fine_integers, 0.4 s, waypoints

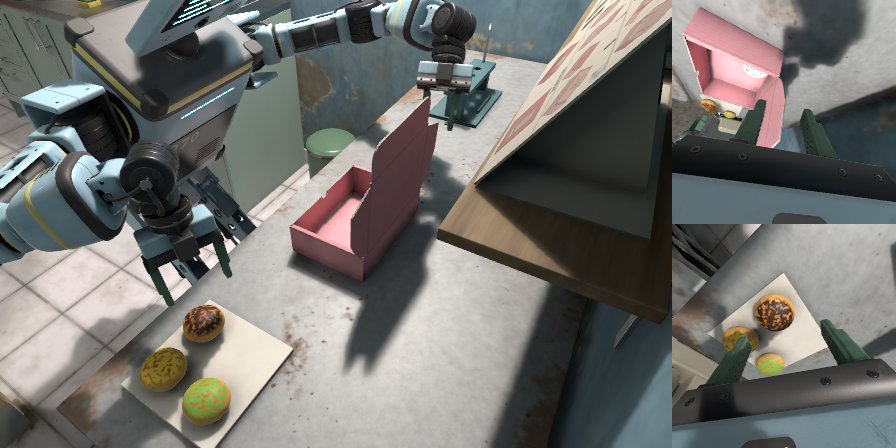R 487 -367 113, 16 -7 -98, 40 92 0, 90. L 668 182 184, 18 -62 -76, 96 27 0, 45. Camera 940 -627 657, -41 61 -67, 85 53 -3
48679,-36727,11268,6008,29051,-523,8981,66821,18186,18423,15215,20176,-5562,4545

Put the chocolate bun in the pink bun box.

49159,-38548,8640,6383,29047,-612,8981,66858,18180,18363,15220,20183,-5559,4545
